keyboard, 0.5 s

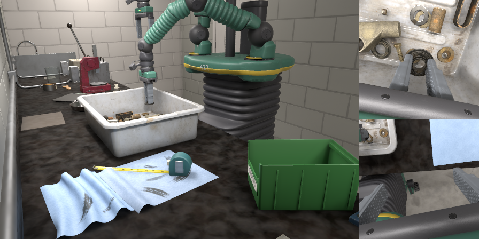R -184 28 1553, 0 100 0, -62 0 78, 110. L -159 327 1325, 0 100 0, -47 0 88, 24. Base. Camera 420, -1 31 95, 100 3 0

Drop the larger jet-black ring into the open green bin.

L> d10 r64 s16 k1 x24
